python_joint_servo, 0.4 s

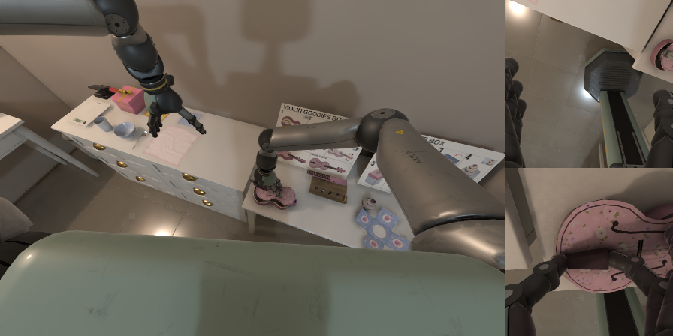R joints 77 11 -113 87 -64 -11 -89, 454 -28 71, -2 -1 -100, -26 -96 1, 37, tips 0 -30 145, 23 78 145, 0 25 146, -23 87 141. L joints 130 44 -126 113 -74 23 -117, 494 265 393, 0 0 -100, 0 -100 0, 126, tips 0 76 145, 23 -74 147, 0 -74 147, -23 -74 147. Torso joints 867. Base. Camera 123 6 798, 51 3 -86, 6 -100 0
right.servo_j([1.335, 0.195, -1.972, 1.521, -1.122, -0.196, -1.549])
right.gripper.move(0.037)
right.move_thumb(0.000, -0.030, 0.145)
right.move_index(0.023, 0.078, 0.145)
right.move_middle(0.000, 0.025, 0.146)
right.move_ring(-0.023, 0.087, 0.141)
left.servo_j([2.272, 0.775, -2.201, 1.966, -1.287, 0.401, -2.049])
left.gripper.move(0.126)
left.move_thumb(0.000, 0.076, 0.145)
left.move_index(0.023, -0.074, 0.147)
left.move_middle(0.000, -0.074, 0.147)
left.move_ring(-0.023, -0.074, 0.147)
torso.move(0.867)
base.move(0.000, 0.000, 0.000)

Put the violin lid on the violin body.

right.servo_j([1.309, 0.165, -1.976, 1.501, -1.111, -0.214, -1.533])
right.gripper.move(0.022)
right.move_thumb(0.000, -0.016, 0.142)
right.move_middle(0.000, 0.006, 0.140)
right.move_ring(-0.023, 0.088, 0.141)
